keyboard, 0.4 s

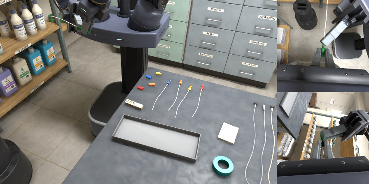R -206 353 769, 38 1 -93, 24 -97 9, 8. L -178 349 747, -42 88 23, 48 0 88, 11. Camera 1399, 0 65 76, 100 0 0

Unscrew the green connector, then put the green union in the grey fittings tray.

R> a2 f3 s1 k37 q8 j20 x8 L> x11
